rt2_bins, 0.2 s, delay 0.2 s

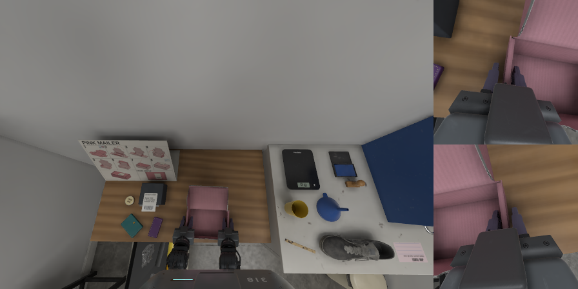R 135 -58 829, 66 -5 -75, -5 -100 2, 28. L 145 153 831, 67 -1 -74, -5 -100 -3, 31. Base. Head 0 69. Camera 216 0 1747, 36 0 -93, 0 -100 0

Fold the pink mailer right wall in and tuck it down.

0 126 128 135 129 133 128 168 125 128 137 128 135 129 169 128 128 128 128 128
